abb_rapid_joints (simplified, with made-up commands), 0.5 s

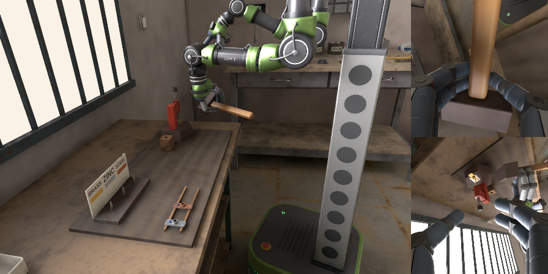R joints -17 -3 120 8 -68 -135, 493 4 1115, 7 63 -78, -97 21 8, 40, tips 0 -29 146, 12 28 147, -12 28 147. L joints 6 -11 104 2 -94 -110, 371 160 943, -15 -66 -74, 19 71 -67, 20, tips 0 18 145, 12 -18 146, -12 -18 146. Torso joints 805. Base. Camera -171 1097 1300, 50 -76 -42, -85 -52 -6
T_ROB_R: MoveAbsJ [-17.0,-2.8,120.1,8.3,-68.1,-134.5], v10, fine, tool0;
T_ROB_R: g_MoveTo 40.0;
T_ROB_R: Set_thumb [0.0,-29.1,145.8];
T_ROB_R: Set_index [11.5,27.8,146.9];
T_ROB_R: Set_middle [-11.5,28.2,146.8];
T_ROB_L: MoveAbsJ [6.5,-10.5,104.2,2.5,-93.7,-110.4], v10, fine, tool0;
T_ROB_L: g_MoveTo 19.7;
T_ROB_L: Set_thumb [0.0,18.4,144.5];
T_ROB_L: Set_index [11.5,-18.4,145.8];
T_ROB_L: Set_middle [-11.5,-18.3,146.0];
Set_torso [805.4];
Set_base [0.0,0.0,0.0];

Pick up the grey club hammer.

T_ROB_R: MoveAbsJ [-16.8,-3.1,120.3,8.5,-67.7,-134.5], v10, fine, tool0;
T_ROB_R: g_MoveTo 40.1;
T_ROB_R: Set_thumb [0.0,-29.2,145.7];
T_ROB_R: Set_index [11.5,27.4,146.8];
T_ROB_R: Set_middle [-11.5,27.7,147.1];
T_ROB_L: MoveAbsJ [6.1,-12.5,110.4,14.3,-96.6,-88.0], v150, fine, tool0;
T_ROB_L: g_MoveTo 5.1;
T_ROB_L: Set_thumb [0.0,-12.4,128.2];
T_ROB_L: Set_index [11.5,4.7,135.3];
T_ROB_L: Set_middle [-11.5,6.5,134.4];
Set_base [0.1,0.0,0.0];
